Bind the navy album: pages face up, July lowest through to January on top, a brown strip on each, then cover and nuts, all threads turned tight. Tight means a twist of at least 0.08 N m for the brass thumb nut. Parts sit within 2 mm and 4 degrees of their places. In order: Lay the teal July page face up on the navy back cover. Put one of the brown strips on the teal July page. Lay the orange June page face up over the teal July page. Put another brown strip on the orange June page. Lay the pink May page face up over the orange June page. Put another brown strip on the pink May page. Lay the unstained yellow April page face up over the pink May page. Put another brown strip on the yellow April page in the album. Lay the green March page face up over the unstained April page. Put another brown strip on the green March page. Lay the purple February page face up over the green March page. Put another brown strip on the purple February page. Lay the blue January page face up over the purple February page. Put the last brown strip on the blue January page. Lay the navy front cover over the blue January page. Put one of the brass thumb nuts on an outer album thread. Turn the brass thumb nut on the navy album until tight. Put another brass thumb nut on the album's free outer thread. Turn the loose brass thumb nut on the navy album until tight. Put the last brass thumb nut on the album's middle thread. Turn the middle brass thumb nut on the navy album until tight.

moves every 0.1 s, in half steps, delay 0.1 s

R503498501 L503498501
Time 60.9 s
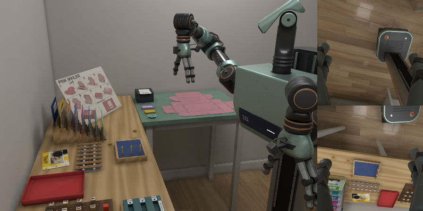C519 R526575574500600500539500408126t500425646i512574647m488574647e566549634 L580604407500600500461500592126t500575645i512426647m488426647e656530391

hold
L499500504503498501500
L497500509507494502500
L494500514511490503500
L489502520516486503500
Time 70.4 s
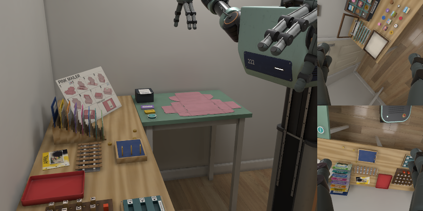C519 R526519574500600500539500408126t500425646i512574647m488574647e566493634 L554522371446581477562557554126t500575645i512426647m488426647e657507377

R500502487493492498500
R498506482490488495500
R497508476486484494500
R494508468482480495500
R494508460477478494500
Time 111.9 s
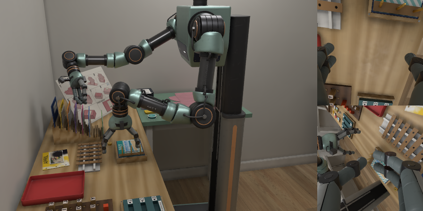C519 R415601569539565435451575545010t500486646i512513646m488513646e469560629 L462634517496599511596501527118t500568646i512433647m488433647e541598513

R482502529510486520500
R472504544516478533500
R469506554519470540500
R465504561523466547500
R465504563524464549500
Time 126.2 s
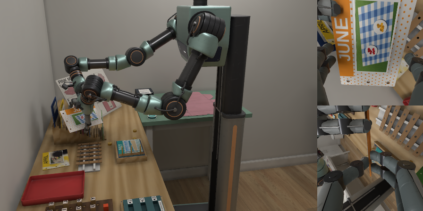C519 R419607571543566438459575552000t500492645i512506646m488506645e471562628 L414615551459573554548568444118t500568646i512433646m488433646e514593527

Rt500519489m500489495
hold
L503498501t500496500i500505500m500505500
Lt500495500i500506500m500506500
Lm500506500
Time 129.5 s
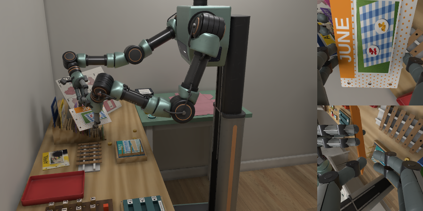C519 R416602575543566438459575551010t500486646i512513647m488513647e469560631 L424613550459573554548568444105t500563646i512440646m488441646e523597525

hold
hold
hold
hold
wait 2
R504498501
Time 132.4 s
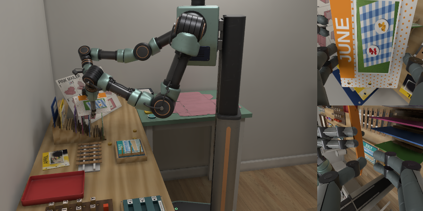C519 R414602615525566429472575560010t500486646i512513647m488513647e480560655 L417613588474574562533567434105t500563646i512440646m488441646e506597539

R492510509502478533500 L554520471490466480500
R488514510503470543500 L567528460488456474500
R486516509503466551500 L574534456485450471500
R485518511504464553500 L576536453484446469500
R483518512505464555500 L576536455484444469500
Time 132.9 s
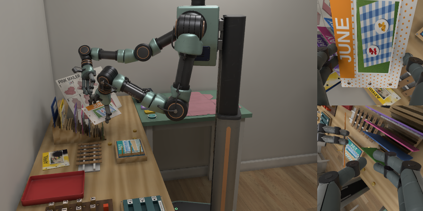C519 R410607618516575436435557550010t500486646i512513647m488513647e480561655 L432620578471585544567551446105t500563646i512440646m488441646e519600540

R483516512505462555500 L576534455484446467500
R485518511502462554500 L574534456484446467500
R485518511502462554500 L574534454484446467500
R485520511505464555500 L576536453484446467500
R485520511505464555500 L578538453484446467500
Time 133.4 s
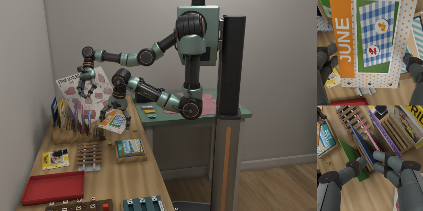C519 R405612621499580441404517524010t500486646i512513647m488513647e485567653 L451630566482596519596522482105t500563646i512440646m488441646e535601545

R485518511503466549500 L570536455485450471500
R485516511504470545500 L563536460486456475500
R488512510502476535500 L542536472491472484500
R494510506501484523500 L519534488496486493500
R499504504500492513500 L507522496
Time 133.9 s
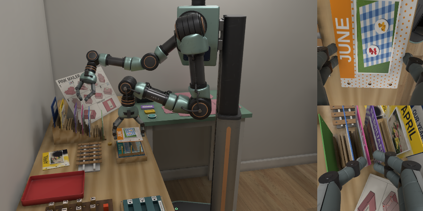C519 R401616623484579441402480499010t500486646i512513647m488513647e489573654 L466639556498600505599502516105t500563646i512440646m488441646e544600544

L504508499499500498500
hold
R502498499
hold
hold
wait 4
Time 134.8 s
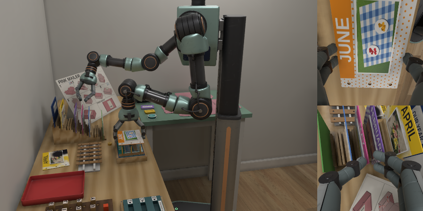C519 R400617624482578440403475496010t500486646i512513647m488513647e490574654 L466642556499600504598500518105t500563646i512440646m488441646e544600543

R502498499
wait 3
L501498502503500501500
L501500502504498501500
L502502499506498500500
L501502497506500500500
L502504499
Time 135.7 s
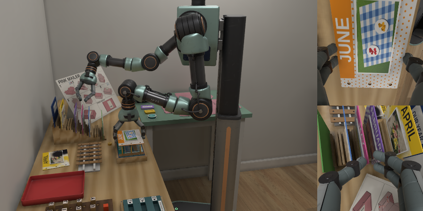C519 R400617624482578440403475496010t500486646i512513647m488513647e490574654 L466642556499600507598500518105t500563646i512440646m488441646e544600540

L502508499
L503508501
L503506501501500502500
hold
L502500499
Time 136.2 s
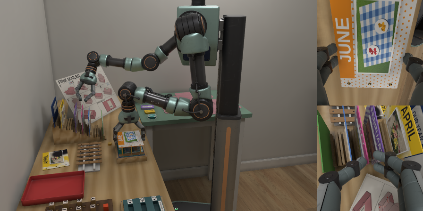C519 R400617624482578440403475496010t500486646i512513647m488513647e490574654 L466644556498600509598500518105t500563646i512440646m488441646e545600538

hold
hold
L502504499
L502512499
L503522501
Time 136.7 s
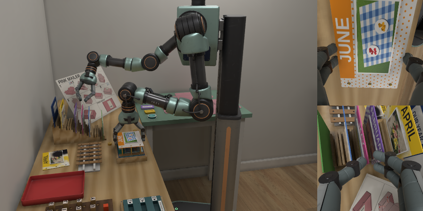C519 R400617624482578440403475496010t500486646i512513647m488513647e490574654 L466645556498600509598500518105t500563646i512440646m488441646e545600538

L503528501
L503530501
L502528499
L502516499
hold
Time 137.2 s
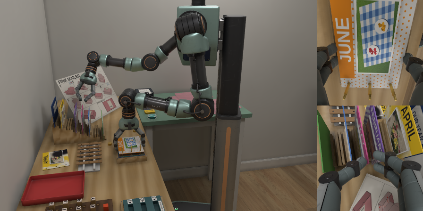C519 R400617624482578440403475496010t500486646i512513647m488513647e490574654 L466653556498600509598500518105t500563646i512440646m488441646e546600538

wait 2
Lt500495501i500504501m500504501
Lt500501500i500500501m500500501
Lt500502500i500498500m500498500
Lt500503500i500497500m500497500
Lt500503500i500496500m500496500
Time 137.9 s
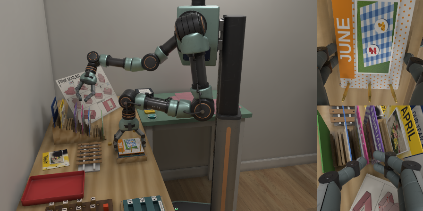C519 R400617624482578440403475496010t500486646i512513647m488513647e490574654 L466653556498600509598500518108t500565646i512439647m488439647e546599538

Lt500504500i500494500m500494500
Lt500502500i500496500
hold
hold
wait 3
R501506497501500497500 L497474499500498500500
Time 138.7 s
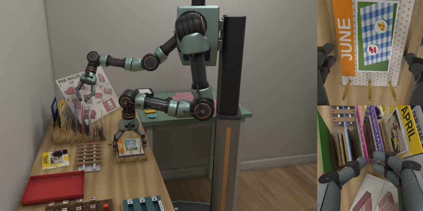C519 R400617624482578440403475496010t500486646i512513647m488513647e490574654 L466653556498600509598500518119t500569646i512433647m488433647e546599538

R500514494501502496500 L489450493
R500516492501502496500 L466434477497498499500
R500518494 L441434458496496499500
R500516494501500497500 L415452443494494500500
R502518493 L401476432494492500500
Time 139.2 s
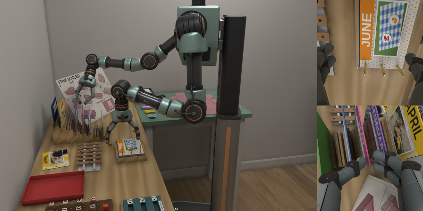C519 R400620622484579440403477496010t500486646i512513647m488513647e489573654 L459641551498600507598500520119t500569646i512433647m488433647e537600532

R502514493 L399496431493492498500
R505512496 L396508430494492500500
R505510496 L408526439494492500500
R506510498 L423542448494494502500
R504506499 L447546464496496501500
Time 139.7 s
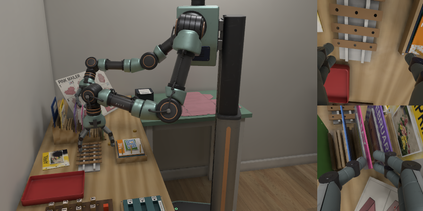C519 R400625621485579441402478496010t500486646i512513647m488513647e488572653 L431642532500600501596500528119t500569646i512433647m488433647e511595519

L473540479
L492522494
L500508500499500503500
hold
hold
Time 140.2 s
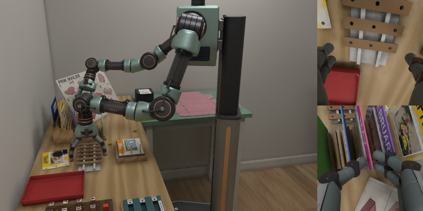C519 R400626620485579441402478496010t500486646i512513647m488513647e488572653 L425649528499600500596501529119t500569646i512433647m488433647e505594519

hold
hold
Rt500506500i500495500m500495500 L503516501
L503534501500498500500
Rt500506500i500495500m500494500 L503540501
Rt500505500i500495500m500494500 L501532502
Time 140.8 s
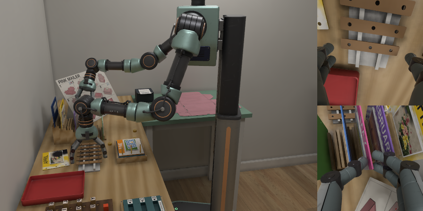C519 R400626620485579441402478496004t500489646i512510647m488510647e488572653 L425653528499600500596501529119t500569646i512433647m488433647e505594521

Rt500502499i500499499m500499499 L501518502
Rt500509495i500494497m500494496
Rt500516491i500489494m500488493
Rt500520489i500485493m500484492
Rt500518490 Lt500496500i500505500
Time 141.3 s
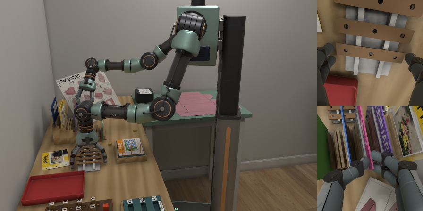C519 R400626620485579441402478496000t500492645i512508646m488508646e488572653 L425658528499600500596501530119t500569646i512433647m488433647e505594522

Lt500494501i500509501
hold
Lt500494501i500508501
Li500509500
Lt500496500i500510501
hold
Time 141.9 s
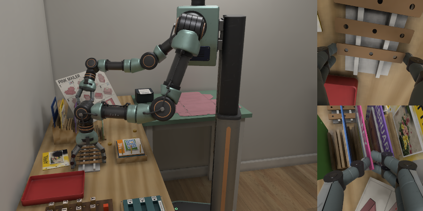C519 R400626620485579441402478496000t500493645i512507646m488507646e488572653 L425658528499600500596501530110t500563646i512440647m488433647e505594522

Lt500495500
Lt500493501
hold
hold
R503488501501496496500t500516492i500487494m500486494 L503474501
R500480500503492489500 L506450500
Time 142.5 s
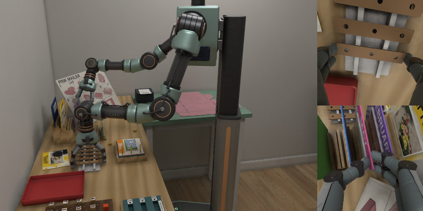C519 R400626620485579441402478496000t500493645i512507646m488507646e488572653 L425658528499600500596501530110t500564645i512441647m488433647e505594522

R498472501504490486500t500515492i500488494m500487494 L521426506
R502468499504490486500 L543418512
R504454501501492489500i500488495m500488495 L573422519
R504438501500496494500 L598436526
R505426503t500514493 L611448528502500499500
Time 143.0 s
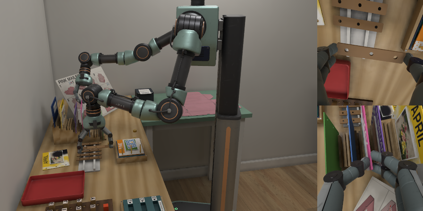C519 R399618620499581442401490488000t500493645i512507646m488507646e480560654 L436640531498600500596502529109t500564645i512441647m488433647e512595517

R504420501 L614456531
R504426501499500498500 L618462530
R504438499i500489495 L612476530
R503452501 L587512525
R503466501 L558546518
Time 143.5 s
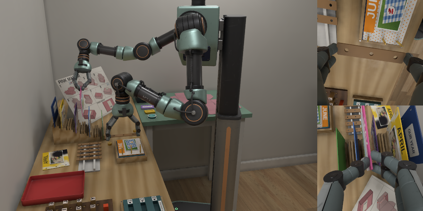C519 R400601620500582442401491488000t500493645i512507646m488507646e480559653 L462631538498600500596502529109t500564645i512441647m488433647e535596512

R501482502 L530556508
L509546503
L500526500
L502510499
hold
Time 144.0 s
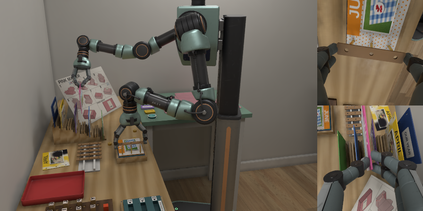C519 R399597620500582442401491488000t500493645i512507646m488507646e479558653 L469642540499600501596501529109t500564645i512441647m488433647e545596518

hold
hold
hold
L501502502502498499500
L501506502
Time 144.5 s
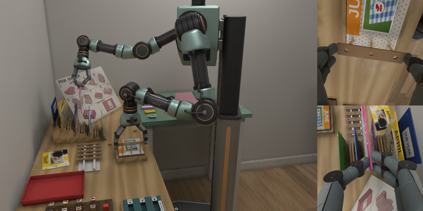C519 R399597620500582442401491488000t500493645i512507646m488507646e479558653 L469642540499600501596501530109t500564645i512441647m488433647e546596518

L501506502
L503506501
L503506501
L503506501
R504498501 L503504501
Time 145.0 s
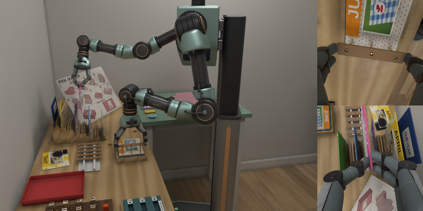C519 R399597620500582442401491488000t500493645i512507646m488507646e479558653 L469644540499600501595501530109t500564645i512441647m488433647e546596518

hold
hold
hold
L502504499
L502512499498500501500
L503522501
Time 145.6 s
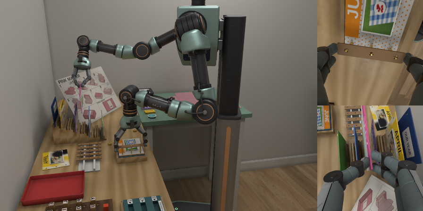C519 R399597620500582442401491488000t500493645i512507646m488507646e479558653 L469645540499600501595501530109t500564645i512441647m488433647e546596518

L503528501
L503532501
L503528501501500502500
L502516499
hold
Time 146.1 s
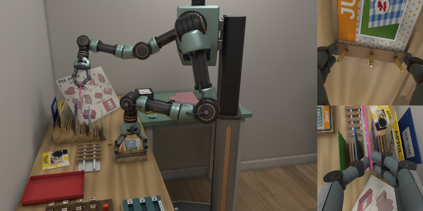C519 R399597620500582442401491488000t500493645i512507646m488507646e479558653 L469653541498600501595501530109t500563645i512441647m488433647e548597521

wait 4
Lt500495501i500507501
L503500501t500498500i500503500
Lt500501500i500499500m500499500
Lt500502500i500498500m500498500
Lt500503500i500497500m500497500
Lm500499500
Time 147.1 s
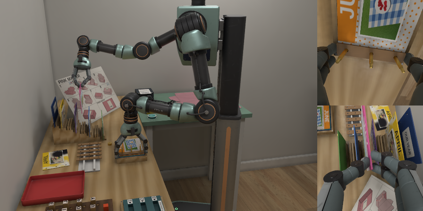C519 R399597620500582442401491488000t500493645i512507646m488507646e479558653 L469653540498600501595501530112t500565645i512440647m488432646e548597521

Lt500502500i500495500m500502500
R504498501 L502494499
R509500495500506492500 L502472499i500496500m500502500
R514504490499512484500i500488494m500489495 L499448503500502500500
R520508483498520473500 L483424514501508504500
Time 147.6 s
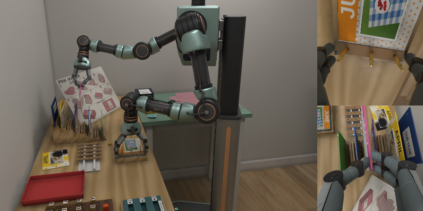C519 R400597620500582442401492488000t500493645i512507646m488507646e479558653 L469652540498600501595501530117t500568645i512434647m488433647e548596520

R525510480499528463500 L467410527505516509500
R528512477499534456500 L446408542511528515500
R528512477498534454500 L432416552513536521500
R530514476496534453500 L424424557513540523500
R532514475495536451500 L418426561514542525500
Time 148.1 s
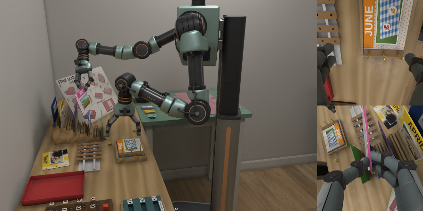C519 R406601614512579440404525514000t500493645i512507646m488507646e478557651 L459630548489599508599510513118t500568645i512433647m488433647e538599523

R532514475498538453500 L416428562516544524500
R532514475498536453500 L416430562516544524500
R532514473498536453500 L415432562517544526500
R530514476498536453500 L415438562517542526500
R531512478497532457500 L418454561516542524500
